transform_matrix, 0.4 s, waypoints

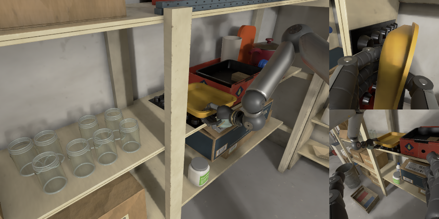R 484 -59 1260, -2 99 -17, 99 -1 -13, 126, tips 0 -75 145, 23 74 147, 0 74 147, -23 74 147. L 407 605 1063, 68 65 -33, 23 24 94, 0, tips 0 9 144, 23 -5 146, 0 -7 146, -23 -8 146. Camera -403 717 1568, 85 8 -52, 8 -100 -1
right matrix: 0.130 0.991 -0.015 0.484 0.168 -0.007 0.986 -0.059 0.977 -0.131 -0.168 1.260; gripper: 0.126; thumb: 0.000 -0.075 0.145; index: 0.023 0.074 0.147; middle: 0.000 0.074 0.147; ring: -0.023 0.074 0.147
left matrix: -0.691 0.233 0.684 0.407 0.722 0.241 0.648 0.605 -0.014 0.942 -0.335 1.063; gripper: 0.000; thumb: 0.000 0.009 0.144; index: 0.023 -0.005 0.146; middle: 0.000 -0.007 0.146; ring: -0.023 -0.008 0.146

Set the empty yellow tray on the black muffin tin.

right matrix: 0.129 0.992 -0.015 0.484 0.168 -0.007 0.986 -0.059 0.977 -0.130 -0.168 1.260
left matrix: -0.692 0.241 0.680 0.408 0.721 0.250 0.646 0.606 -0.014 0.938 -0.347 1.067; thumb: 0.000 -0.017 0.128; index: 0.023 0.011 0.138; middle: 0.000 0.009 0.139; ring: -0.023 0.006 0.139
